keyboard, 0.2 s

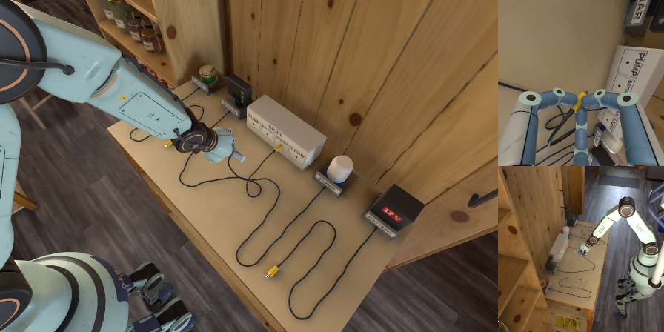R -42 638 448, 36 85 38, 83 -48 28, 10, tips 0 -14 132, 8 5 131, -12 8 132. Base. Camera 1553, 1 85 53, 100 -1 0

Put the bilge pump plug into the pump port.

> d5 f3 w27 i9 e11 j2 x10
